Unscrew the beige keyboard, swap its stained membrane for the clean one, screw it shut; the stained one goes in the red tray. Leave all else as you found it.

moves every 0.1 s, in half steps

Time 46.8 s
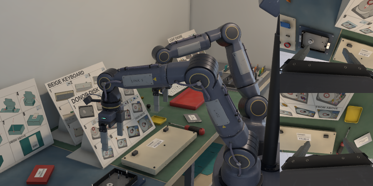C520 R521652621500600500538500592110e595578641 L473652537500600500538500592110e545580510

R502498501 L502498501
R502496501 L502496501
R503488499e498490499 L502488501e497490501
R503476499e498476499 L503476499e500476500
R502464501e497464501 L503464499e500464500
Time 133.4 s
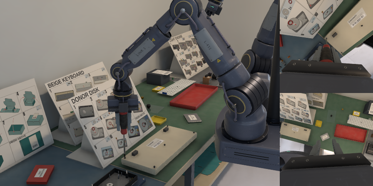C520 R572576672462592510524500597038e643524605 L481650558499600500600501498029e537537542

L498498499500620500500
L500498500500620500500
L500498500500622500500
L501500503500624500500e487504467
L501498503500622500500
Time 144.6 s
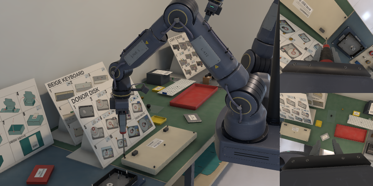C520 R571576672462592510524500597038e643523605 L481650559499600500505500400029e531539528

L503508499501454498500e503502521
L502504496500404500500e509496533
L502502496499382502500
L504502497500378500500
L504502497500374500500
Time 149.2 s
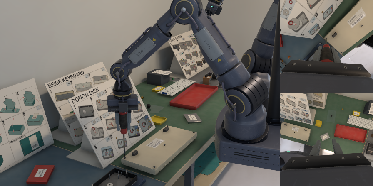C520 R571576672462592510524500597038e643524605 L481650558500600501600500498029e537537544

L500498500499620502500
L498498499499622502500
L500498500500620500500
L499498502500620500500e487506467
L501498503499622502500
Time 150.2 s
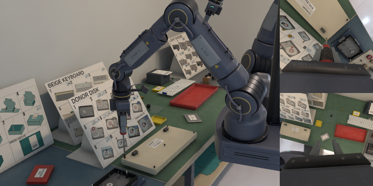C520 R572576672462592510524500597038e643524605 L481651559500600500523501403029e531539530

L502502496500382500500e514494542
L504502497500376500500
L504502497500376500500
L505502498500374500500
L504502500500376500500e516500550
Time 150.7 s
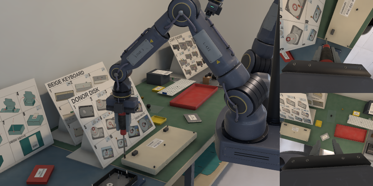C520 R571576672462592510524500597038e643524605 L481651558500600501598500478029e535538539

L504502500500378500500
L504502500500374500500
L504502500500376500500e517508552
L504502500500376500500
L504502502500374500500
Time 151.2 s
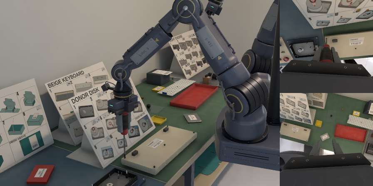C520 R571576672462592510524500597038e643524605 L482651558500600500562500578029e539539552

L504502502500376500500e516516556
L502502501500376500500
L501502503500376500500
L501502503500374500500e517528559
L501502503500376500500
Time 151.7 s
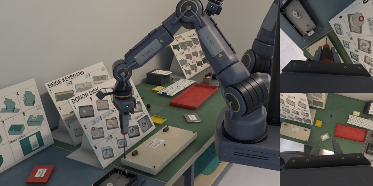C520 R571576672462592510524500597038e643524605 L482651559500600500456500590029e543544566

L501502503500376500500
L500502500500376500500e513534552
L500502500501374503500
L500502500499376502500
L498502499500382500500e508540544
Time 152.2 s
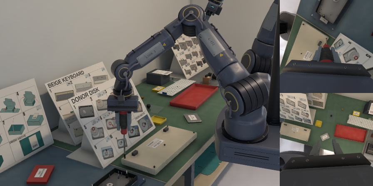C520 R572576672462592510524500597038e643524605 L481651559500600500400500501029e546552578

L498502499500428500500
L500502500499470502500
hold
L501502498
hold
L501496498
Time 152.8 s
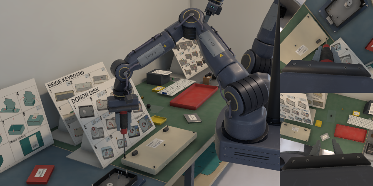C520 R572576672462592510524500597038e643524605 L481651560500600500402500478029e547556582

L501490498502508501500
L501490498500550500500
L504494497500594500500
L504498497500618500500e494466462
L504498497500620500500
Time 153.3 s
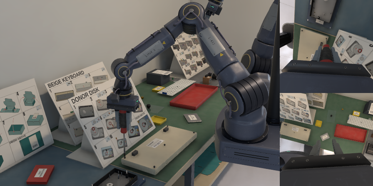C520 R572576672462592510524500597038e643524605 L482650559500600500411500545029e546550576

L504498497499622502500
L504498497499622502500e489468453
L502498496500622500500
L502498496500620500500
L502498496500620500500e487480452
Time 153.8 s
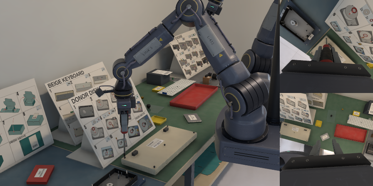C520 R571576672462592510524500597038e643524605 L482650559499600501502499600029e543542563

L502498496500624500500
L499498497499620502500
L499498497499622502500
L502498496500622500500e485492456
L499498497500624500500
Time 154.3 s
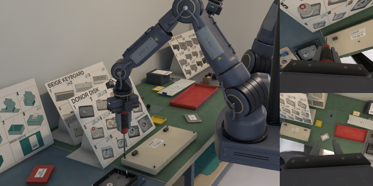C520 R571576672462592510524500597038e643524605 L482649558500600501591500542029e539538549

L498498499499620502500
L498498499499622502500
L500498500500620500500
L500498500500624500500e485502462
L500498500499620502500
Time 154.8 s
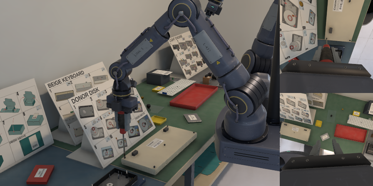C520 R571576672462592510524500597038e643524605 L481649558500600501577501437029e535537537

L502498501499620502500
L502498501500624500500
L502500501500616500500
L500504500500570500500
L502508501500518500500
